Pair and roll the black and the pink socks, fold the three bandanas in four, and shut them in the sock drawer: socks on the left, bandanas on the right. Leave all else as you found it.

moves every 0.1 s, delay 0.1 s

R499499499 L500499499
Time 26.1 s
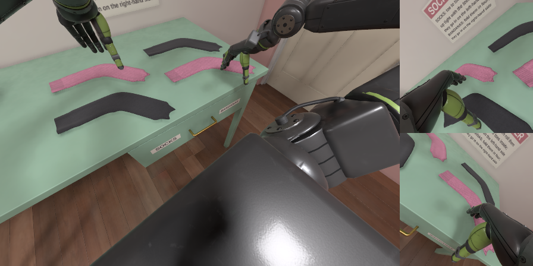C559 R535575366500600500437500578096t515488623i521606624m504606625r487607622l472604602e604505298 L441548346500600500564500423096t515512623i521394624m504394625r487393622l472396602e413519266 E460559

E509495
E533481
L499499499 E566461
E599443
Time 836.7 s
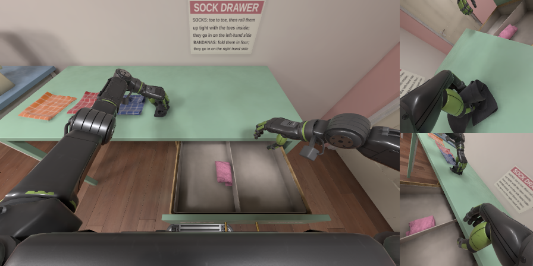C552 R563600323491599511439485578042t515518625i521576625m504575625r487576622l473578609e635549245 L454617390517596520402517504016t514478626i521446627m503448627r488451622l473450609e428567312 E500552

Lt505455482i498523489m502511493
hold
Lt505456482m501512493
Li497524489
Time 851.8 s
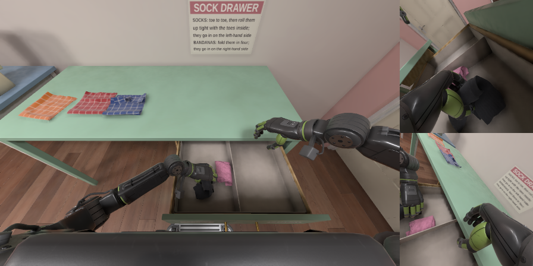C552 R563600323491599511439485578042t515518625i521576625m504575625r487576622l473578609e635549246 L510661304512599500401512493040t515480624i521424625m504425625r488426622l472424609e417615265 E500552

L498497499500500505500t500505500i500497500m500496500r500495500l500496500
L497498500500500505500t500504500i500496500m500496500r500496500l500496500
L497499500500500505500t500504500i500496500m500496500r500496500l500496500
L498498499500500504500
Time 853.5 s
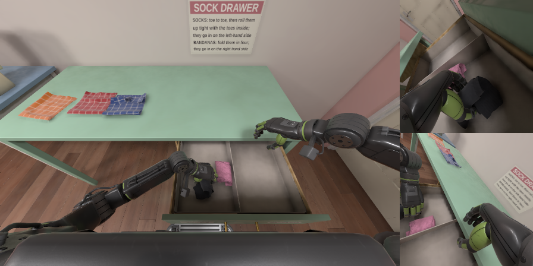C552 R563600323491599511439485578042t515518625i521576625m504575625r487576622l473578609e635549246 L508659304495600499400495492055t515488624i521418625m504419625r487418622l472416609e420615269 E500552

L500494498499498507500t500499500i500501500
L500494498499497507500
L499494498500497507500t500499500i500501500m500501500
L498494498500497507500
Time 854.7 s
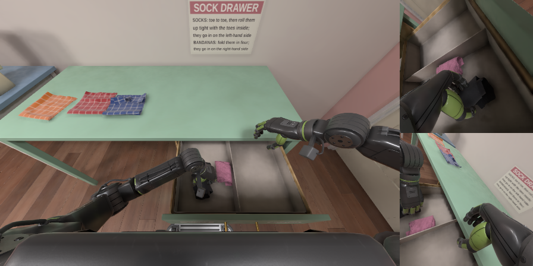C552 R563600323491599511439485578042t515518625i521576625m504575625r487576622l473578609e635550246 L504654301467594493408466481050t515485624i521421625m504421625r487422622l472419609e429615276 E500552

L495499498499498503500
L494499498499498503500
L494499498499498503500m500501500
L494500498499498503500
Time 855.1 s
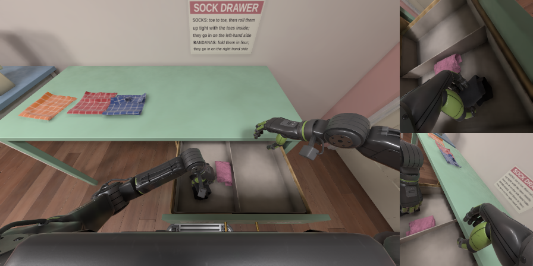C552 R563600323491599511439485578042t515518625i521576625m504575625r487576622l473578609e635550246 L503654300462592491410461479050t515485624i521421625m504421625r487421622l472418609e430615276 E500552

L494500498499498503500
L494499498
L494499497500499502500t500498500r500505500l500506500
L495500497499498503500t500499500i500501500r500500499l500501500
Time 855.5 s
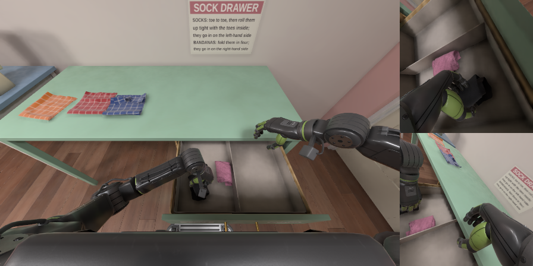C552 R563600323491599511439485578042t515518625i521576625m504575625r487576622l473578609e635550246 L500654299459590489413457477049t515485624i521421625m504421625r487421622l472418609e429614276 E500552

L495500498499498503500r500499500
L495499498499498502500
L494499498500499502500
L494500498500499503500
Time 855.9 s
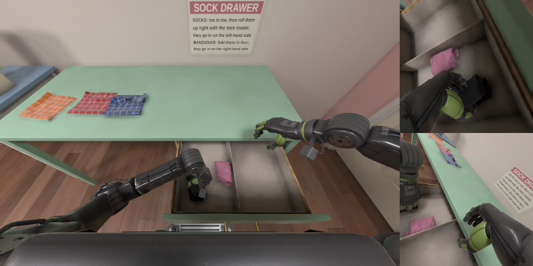C552 R563600323491599511439485578042t515518625i521576625m504575625r487576622l473578609e635550246 L498654298455588486415453475048t515484624i521422625m504421625r487421622l472420609e429615276 E500552

L495500498499498503500
L497499498
hold
hold
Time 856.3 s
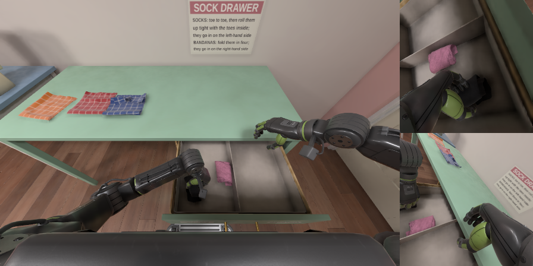C552 R563600323491599511439485578042t515518625i521576625m504575625r487576622l473578609e635550246 L496654298452587485418450473048t515484624i521422625m504421625r487421622l472420609e429614276 E500552

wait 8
Lr500502500l500501500
L498500499m500501500r500501500l501500500
L497500499t500499500i500501500r500501500l500501500
L495501499500499501500t500496500i500502500r500505500l500505500
L494501498t500499500i500501500m500501500r500501500l500501500
L494501498499499501500r500501500l500501500
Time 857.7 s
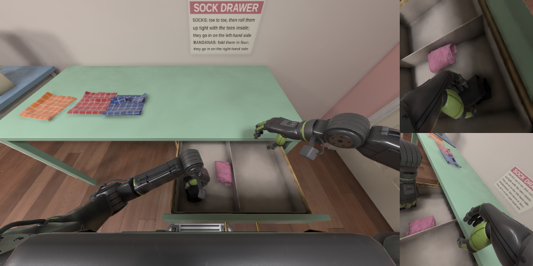C552 R563600323491599511439485578042t515518625i521576625m504575625r487576622l473578609e635550246 L495654297452587485418450473047t515484624i521422625m504422625r487422622l473420609e428614276 E500552

L494501498t500497500i500501500r500503500l500503500
L494501499500499501500t500492499i500504500m500502500
L494500499500499501500t500497500i500501500m500501500
L494500498500499501500t500502500i500501500m500502500r500498500l500497500
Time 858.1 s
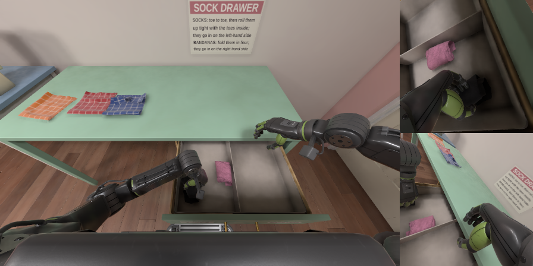C552 R563600323491599511439485578042t515518625i521576625m504575625r487576622l473578609e635550246 L492655297451586483419448472041t515480624i521424625m504423625r487427622l472425609e427614275 E500552

L495500498500499501500
L496500499l500497500
hold
hold
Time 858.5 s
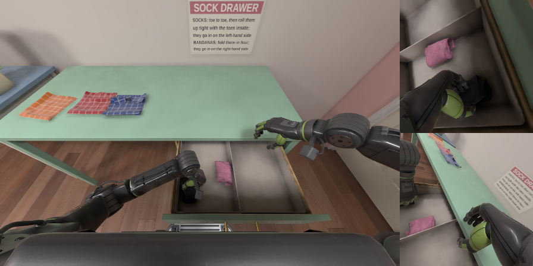C552 R563600323491599511439485578042t515518625i521576625m504575625r487576622l473578609e635550246 L491655296450585483420447471041t515481624i521425625m504425625r487425622l472422609e425614274 E500552

hold
L499495499
L498489499500500498500t500499500r500503500l500504500
L498482500501499495500r500500499l500501500
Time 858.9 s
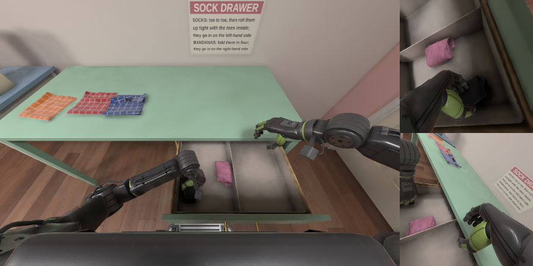C552 R563600323491599511439485578042t515518625i521576625m504575625r487576622l473578609e635550246 L490653296451585483420448471041t515482624i521425625m504425625r487425622l472422609e425614274 E500552

L497477501502498493500r500504500l500504500
L496474502504498490500t500495500i500502500m500501500r500504500l500504500
L495474504505497488500t500499500i500499500m500499500r500502500l500502500
L494475506504496489500t500495500i500502500m500501500r500502500l500502500
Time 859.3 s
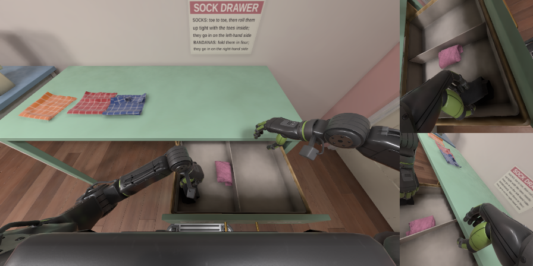C552 R563600323491599511439485578042t515518625i521576625m504575625r487576622l473578609e635550246 L490644297462592486415460467038t515479624i521426625m504425625r487429622l472427609e421613274 E500552

L493476509503494490500t500501500i500500501m500500501r500497500l500497500
L492478511503493490500i500501500m500502500
L491478511503493491500t500501500m501500500
L491478512502493491500t500501500i500501500m500502500e490498494
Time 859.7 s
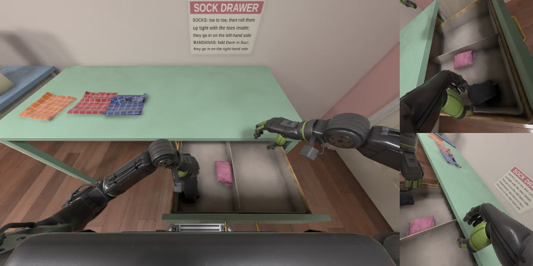C552 R563600323491599511439485578042t515518625i521576625m504575625r487576622l473578609e635549246 L488634302478597488413475457037t515479624i521427626m504426625r487427622l472425609e414611271 E500552

L491479512502493491500t500499500i500501500m500501500r500501500
L491479511502492491500t500495500i500503500r500501500
L491479511503492491500t500500501i500501500
L493484509502495493500t500501500
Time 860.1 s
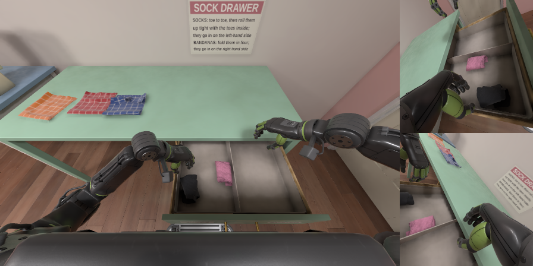C552 R563600323491599511439485578042t515518625i521576625m504575625r487576622l473578609e635549246 L485625307493599489416489447034t515476624i521428625m504427625r487427622l472425609e410610269 E500552

L495490506501497496500
L497495503501498498500
hold
hold
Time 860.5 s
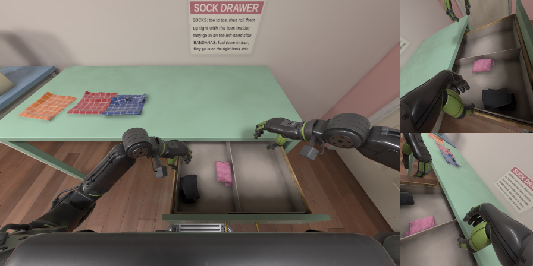C552 R563600323491599511439485578042t515518625i521576625m504575625r487576622l473578609e635549246 L483621309500600491418495443036t515478624i521428625m504427625r487427622l472425609e407609268 E500552

hold
B499505500
B498513500
L497499499 B497523500
B495532500
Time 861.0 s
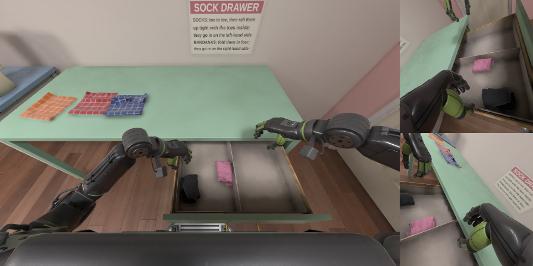C552 R563601323490599511439485578042t515518625i521576625m504575625r487576622l473578609e634550246 L483621309499600491418494443036t515479624i521428625m504427625r487427622l472425609e405609267 E500552

B493540500
B492547500
B492554500
B491559500
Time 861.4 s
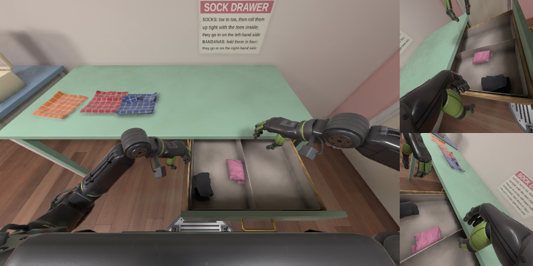C552 R562600323491599511439485578042t515518625i521576625m504575625r487576622l473578609e632550245 L482621309500600491418494443036t515479624i521428625m504427625r487427622l472425609e403609266 E500552

B490563500
B490566500
B490568500
B489568500
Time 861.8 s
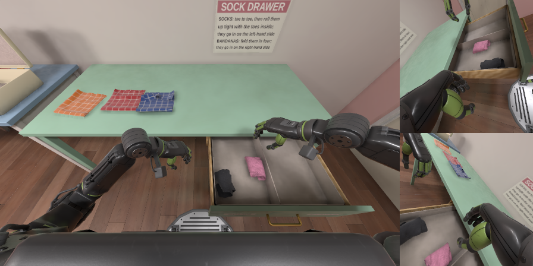C552 R563600323491599511439485578042t515518625i521576625m504575625r487576622l473578609e635550246 L483621309500600491418495443036t515479624i521428625m504427625r487427622l472425609e407609267 E500552

B489566500
B490564500
B491560500
B492555500
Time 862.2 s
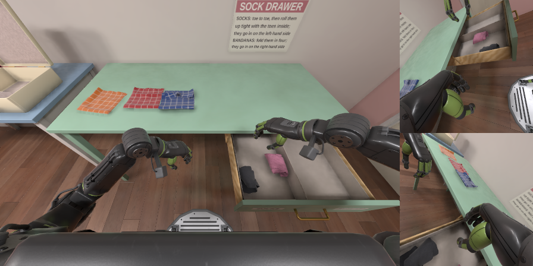C552 R563600323491599511439485578042t515518625i521576625m504575625r487576622l473578609e636549246 L483621309500600491418495443036t515479624i521428625m504427625r487427622l472425609e407609268 E500552

B492549500
B493542500
B495534500
B496525500
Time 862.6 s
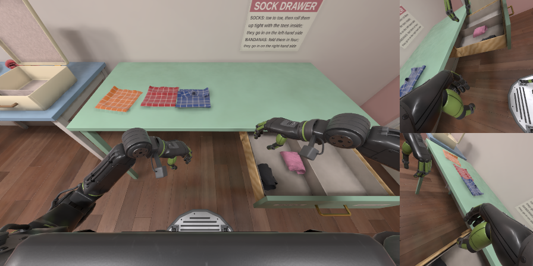C552 R564600323491599511439486578042t515518625i521576625m504575625r487576622l473578609e636549246 L484621309500600491418495443036t515479624i521428625m504427625r487427622l472425609e408609268 E500552

B497516500
B499507500
hold
hold
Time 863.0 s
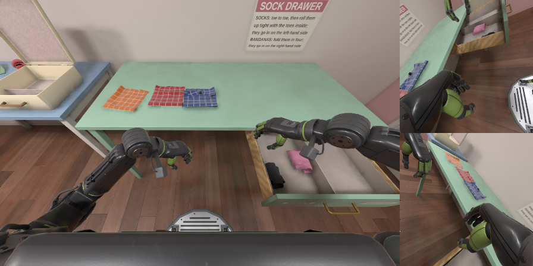C552 R564600323491599511439485578042t515518625i521576625m504575625r487576622l473578609e637549246 L484621309500600491418495443036t515479624i521428625m504427625r487427622l472425609e408609268 E500552

R496499504500501501500i500499500l500499500 L500496505501499499500m500501500l500501500
R488498509500502501500t500502500r500499500l500498500 L498493510501497497500t500499500i500501500
R481499517500503502500t500501500i500498500m500499500 L497488518502495495500i501500500
R476499523500504503500t500502500i500499500r500498500 L497484524503493494500i500501500r500501500
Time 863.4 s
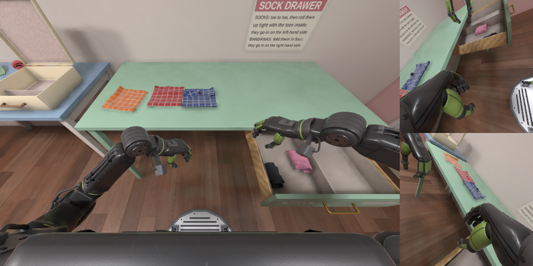C552 R561600325490599511441485579042t515519625i521575625m504575625r487576622l473577609e635551249 L483620312502600492419497441035t515478624i521428626m504428625r487427622l472425609e407609268 E500552

R474499525501504504500t500506499i500497500m500498500l500499500 L497482528503492494500
R474499525501505504500t500502500i500499500m500499500r500498500l500498500 L497482528503492494500t500499500l500501500
R475499525500505504500t500505499i500497500m500498500 L498483527504492493500m500501500
R475499525501505504500t499500500i500499500m500499500r500498500 L498485528504491493500
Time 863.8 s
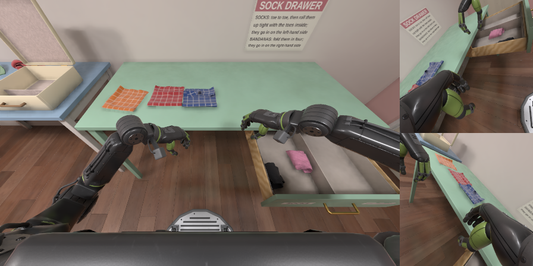C552 R552600335486598512446482582036t515522624i521573625m504574625r487574622l473576609e631558263 L483614322510599496425505434034t515478624i521429625m504428625r488428622l472426609e409608272 E500552

R477500524501504503500t500499500m500499500 L498487530503491495500
R479501524501504503500t500498500m500499500l500499500 L499490532503491496500
R481502524501504503500t500499500 L501493533503491496500
R483503523501503503500t500501500i500499500 L501494534503491496500
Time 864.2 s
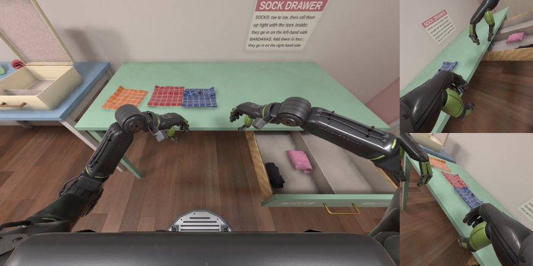C552 R541601347481597514453479586034t515523624i521571625m504572625r487572622l473574609e624564276 L483607337519598503437515424033t515477624i521429625m504429625r488428622l472426609e412607276 E500552

R484502523501503503500t500501500m500499500 L501495534503491496500
R483502523501503503500r500499500l500499500e484506519 L501496534503491496500t500499500i500501500r500501500l500501500
R483503523501503503500 L501496534503491496500m500501500
R484503523501503504500t500501500i500499500 L500496534503491497500
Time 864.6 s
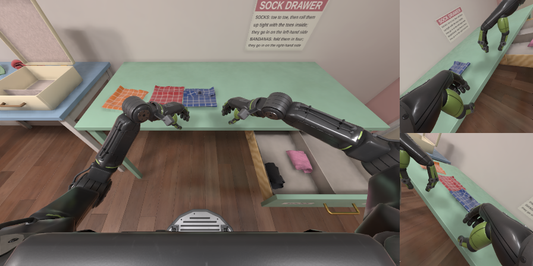C552 R534602357477596515458476588033t515523624i521571625m504571625r487572622l473574609e616568285 L484606351524597509447520417033t515477624i521429625m504429625r488428622l472426609e417606282 E500552

R485504524501503504500m500499500 L501498535503491497500
R486504525501503503500r500499500l500499500 L502500534503491497500t500499500i500501500
R486505528501504501500 L502502534501493498500t499500500i501500500
R487506531500504500500i500499500 L502504533500495499500t500499500i500501500r500501500l500501500
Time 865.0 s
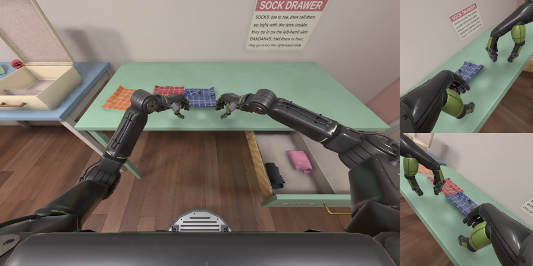C552 R527605369472595517464474589031t515524624i521570625m504570625r487571622l473573609e608572292 L485605369527595516462526411031t515476624i521430625m504430625r488429622l472427609e424605287 E500552

R489508532499504500500i501500500 L503506533500495500500t499500500i500499500
R490509532499505500500t500501500i500499500 L503508532500495500500t500499500i500501500
R491509532500505499500m500499500 L504509532499496501500i500500499m500501500
R492508531500504499500e472498517 L504509530499496501500i500501500e510483518
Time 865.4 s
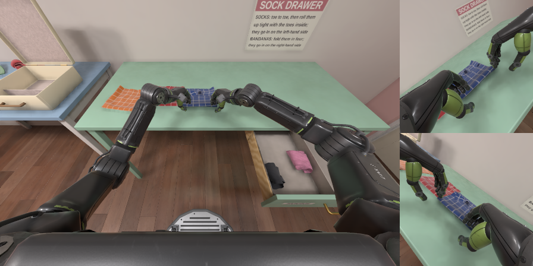C552 R522608382473595517469475592031t515524624i521569625m504570625r487570622l473572609e597574300 L486608382527595517468526409031t515476624i521430625m504430625r488430622l472428609e431600294 E500552

R494506524500503500500e477496513 L502506523e505485514
R496504515500502500500i500501500 L500504514501498500500e505491508
R498500506 L501501506
hold
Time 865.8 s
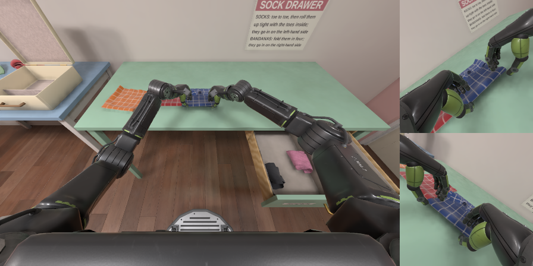C552 R519612394475595517473476593029t515525624i521569625m504569625r487570622l473572609e588573305 L487612394525595517472524407029t515475624i521431625m504431625r488430622l472428609e434595299 E500552

R500498499 L500498499500500500500
hold
R500500500 L500499499
R499503500498500499500 L500503500497500501500
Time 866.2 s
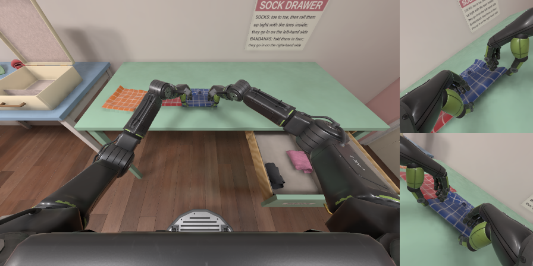C552 R519612395475595517474476593030t515525624i521569625m504569625r487570622l473572609e587573305 L487612395525595517472524407029t515475624i521431625m504431625r488430622l472428609e435594300 E500552

R499507500495500498500 L499507500495500502500
R499508500493501498500 L499508500494500502500
R498509500493501497500 L499508500493499502500
R498508500494500497500 L499507501493499501500
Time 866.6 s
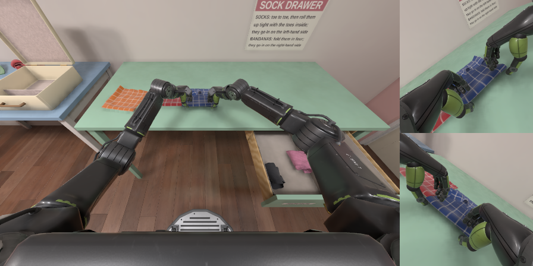C552 R519614395476596513474481595030t515525624i521569625m504569625r487570622l473572609e584572307 L487614395523597512472519406029t515475624i521431625m504431625r488430622l472428609e436592301 E500552

R499507500495500498500 L499507500494500501500
R500504500497500499500 L499504499
L500500499499500501500
hold
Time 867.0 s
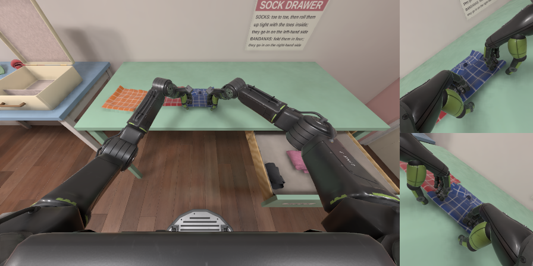C552 R519619396480598504473491596030t515525624i521570625m504569625r487570622l473572609e580571308 L487618395521598503472509404029t515475624i521431625m504431625r488430622l472428609e438590303 E500552

hold
hold
Rm499500500
hold
L499499498
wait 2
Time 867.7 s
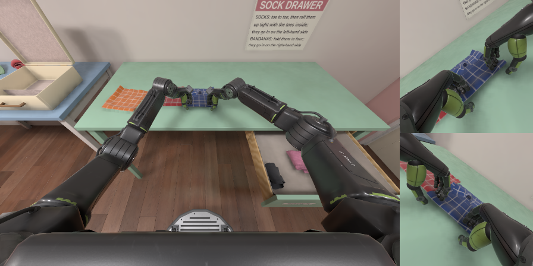C552 R519619396480598504473491596030t515525624i521570625m503569625r487570622l473572609e580571308 L487618395520598502472508404029t515475624i521431625m504431625r488430622l472428609e438590303 E500552

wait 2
R499500499m501500500 L500500499
R499501499 L501501499
R499501498 L501501499
R499502498 L500501499
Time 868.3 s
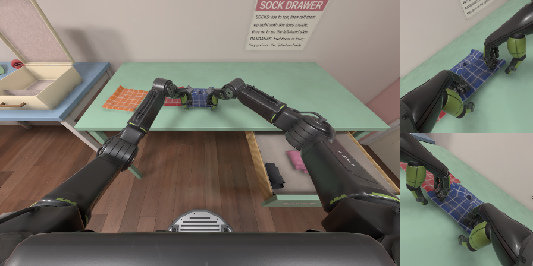C552 R518619396480598504473491596030t515525624i521570625m504570625r487570622l473572609e580572308 L487619395520598502472508404029t515475624i521431625m504431625r488430622l472428609e438590303 E500552

L500501499
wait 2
L500499499
Rt500499500
hold
Rt500503500i500498500r500494500l500494500 L500499499t500497500i500502500r500506500l500507500
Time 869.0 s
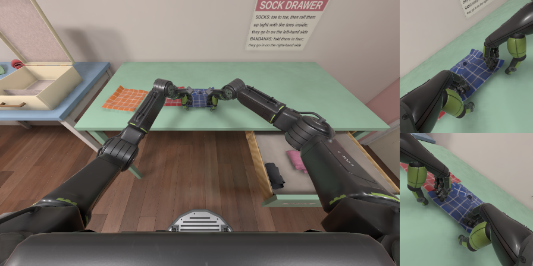C552 R518620396480598504473491596030t515525624i521570625m504570625r487570622l473572609e580572308 L487620395520598502472508404029t515475624i521431625m504431625r488430622l472428609e439590303 E500552

R499499501t501511498i500494499m500497499 L501500500t501491498i500505499m500502499
R499499502t501519495i500490498m500495499 L501500502t500498500i500501500m500501500r500506500
R499499502t503528489i499485495m500491497r500497499l500497500 L501499502t501489497i500506498m500504499r500503500l501503500
R499499501t502519493i499489497m500493498r500497500l500497500 L501498501t500500501i500503501m500503501r500502500
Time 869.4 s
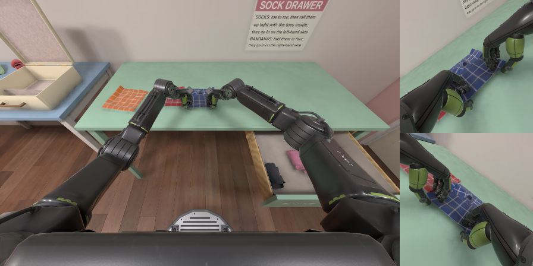C552 R518620396480598504473491596011t516538621i521562624m504566624r487564622l473567609e579572309 L487620396520598502472508404022t515470624i521434625m504432625r488436622l472435609e439590303 E500552

R499499501t499490505i500502502m500498501l500498500 L501498501t500499501m500504501
R500499501t498482506i501507502m500499502r500497500l500497500 L501499501t499501502i500502501m500504501r500503500l500502500
R500499502m500498502 L501500502t500498501i500504500m500505500
R499500502m500497501r500496500l500495500 L501500502t500495500i500506500m500506500r500505500l500504500
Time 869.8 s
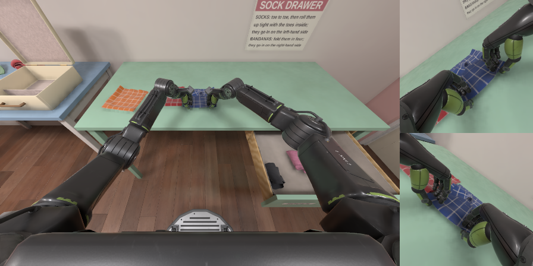C552 R518620397480598504473491596014t515534624i521563625m504561625r488561622l473563609e578572309 L488620397520598502472508404015t515468625i521438626m504437626r488439622l473437609e440589304 E500552

R498500502m500496500 L501500502t500496499i500503499m500502499r500505500l500506500
R499500501i500501500m500496500r500495500l500495500 L500500502t501483494i499509497m500505498r500506500l500506500
R499500501m500496500r500495500l500495500 L500501502t503472488i499514494m500508496r500505500l500505500
R499500501r500495500l500495500 Lt503469485i499516493m500509496
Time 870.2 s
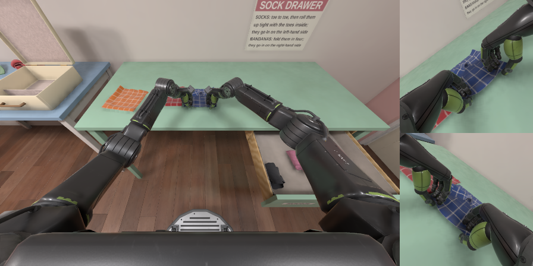C552 R517620399480598504473491596018t515528624i521566625m504556625r488556622l473558609e576571310 L488620398521598503472508404000t516459622i521445624m504442624r487445622l472443609e441588305 E500552

Ri500501500m499497500r500495500l500495500 L500501499t503474487
Rm499497501r500495500l500495500
R500500498m500497501r500495500l500495500 Li499517493r500501500l500501500
Ri500501500m500496500r500496500 Lm501507498
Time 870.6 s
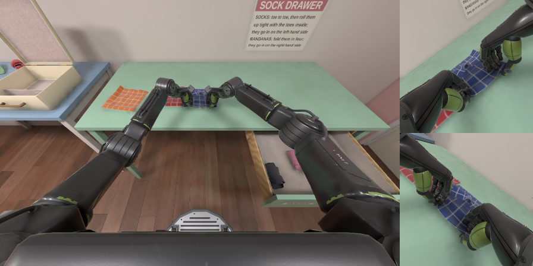C552 R517619399480598504473491596017t515528624i521567625m504552625r487551622l472552609e575571310 L489620399521598503472509404000t515456622i520444625m504444624r487447622l473445609e442587305 E500552

Rm500495500 Lt504475487l500501500
Rt501509498i500497499m500499499r500506500l500507500 Li500518493r500501500l500501500
Rt502520495i499491498m501497498l500507500 Lm500507497r500501500l500501500
Rt503530489i499485496m501495496 Ll500501500
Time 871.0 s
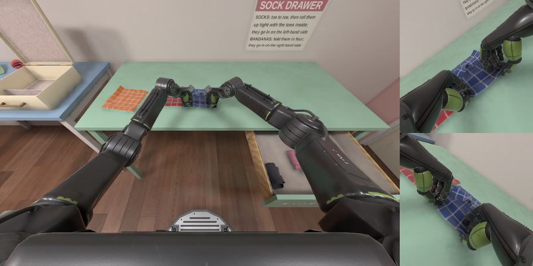C552 R517619399480598504473491596011t515532623i521566625m504548625r487550622l473552609e575571310 L489620399521598503472509404000t514456622i518444625m504445624r487448622l472446609e442587305 E500552

Rt503529487i499485495m501492496r500502500l500501500 Lt505474486i502519492m501508496r500501500l500501500
Rt502523489i500489496m500491496r500499500l500498500 Lm501508497r500501500
Rr500498500
Ri500489497m500490496r500498500l500498500 Lt504474486r500501500l500501500
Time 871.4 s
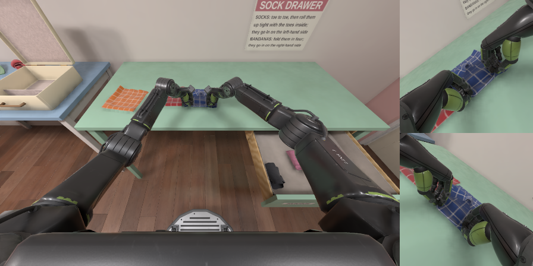C552 R517619399480598504473491596000t518546620i521559623m504549624r487553621l473555609e575571310 L489620399521598503472509404000t515455622i525447625m504444625r487449622l472447609e442587305 E500552

Rt500517492i499489497m502490496r500498500l500498500 L499502498i494515493
Ri499488496r500498500l500497500 Lm501509496
Ri499487495r500497500l500497500 Lr500501500
Rt502512493i500485494l500497500 Li499517493
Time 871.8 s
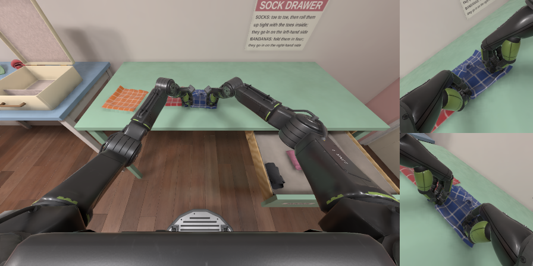C552 R517620399480598504473491596000t516554617i520559624m504540621r488549621l473552609e575571310 L489620399521598503472509404000t513453621i520446625m504443625r487450622l472448609e442587305 E500552

Rt499488507i501499501m500506504r500498501l500497500 Lt506476487
hold
Rt499490506i499497501 Li494511494m500511495l500501500
Rt498496503i499495500 Lt505476487i494509495r500501500
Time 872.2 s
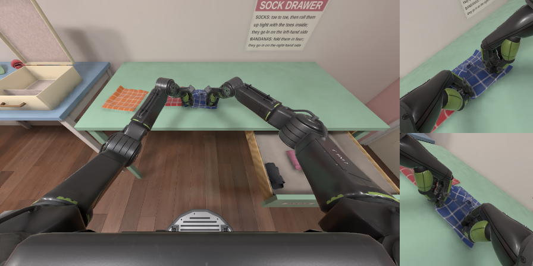C552 R517619399480598504473491596000t517547623i522559625m504543624r488547622l473549610e575571310 L489620399521598503472509404000t515450620i525454623m504442626r487450622l472448609e442587305 E500552

Rt498500502i500494500 Lt504482490
Rt498501501i500493500 Li496509496
Ri500492499
Rt498490501i499498499m500510501r500509500l500508500 Lt505486492i497509495m502511495r500499500
